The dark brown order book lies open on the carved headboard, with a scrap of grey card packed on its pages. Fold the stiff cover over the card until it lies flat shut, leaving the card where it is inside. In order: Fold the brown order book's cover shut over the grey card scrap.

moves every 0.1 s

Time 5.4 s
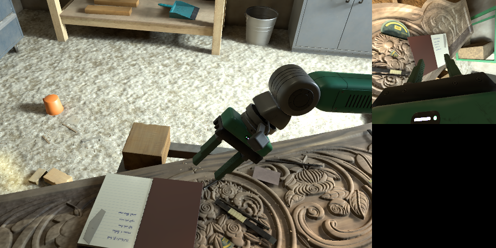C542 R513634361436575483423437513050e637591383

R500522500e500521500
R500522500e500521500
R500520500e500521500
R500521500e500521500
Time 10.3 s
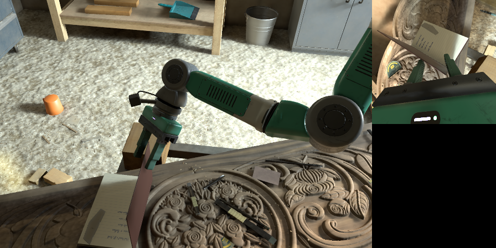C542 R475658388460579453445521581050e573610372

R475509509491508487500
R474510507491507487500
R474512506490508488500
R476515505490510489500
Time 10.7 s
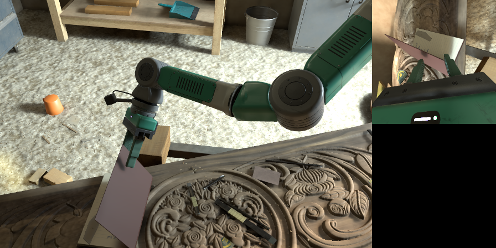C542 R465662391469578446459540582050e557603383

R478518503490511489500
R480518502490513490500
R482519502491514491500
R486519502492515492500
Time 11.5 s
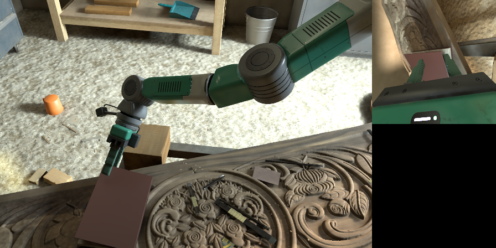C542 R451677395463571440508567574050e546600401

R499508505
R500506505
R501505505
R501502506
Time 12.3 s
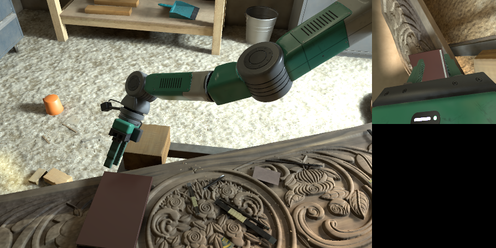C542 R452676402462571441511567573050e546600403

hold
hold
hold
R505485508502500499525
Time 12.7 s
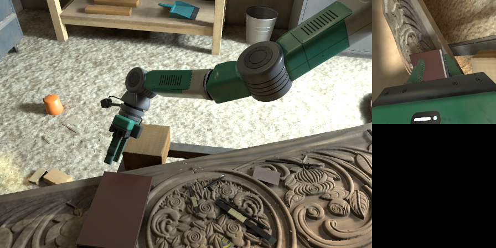C542 R452675403462571441511567573050e546600402

R509469515503500498500
R511463517504500497500
R511463518505500497500
R511463518505500497500
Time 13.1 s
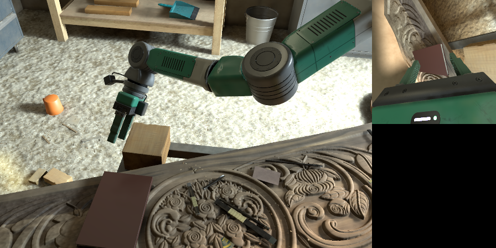C542 R457659411465576446514561578075e546596394

R511466516504500497500
R507479511
R502492504
hold
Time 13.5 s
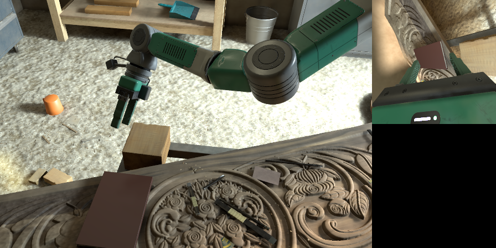C542 R459652415466578448515559579075e546593392

R500500500
hold
hold
hold
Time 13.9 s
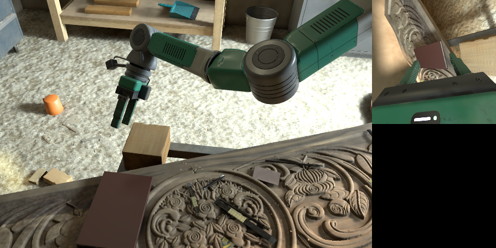C542 R459652415466578448515559579075e546593392

hold
hold
hold
hold
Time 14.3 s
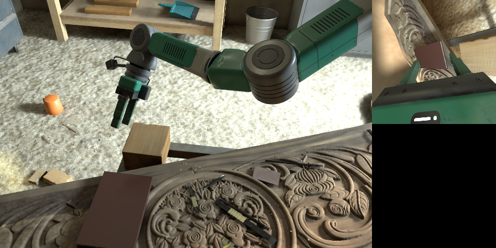C542 R459652415466578448515559579075e546593392

done
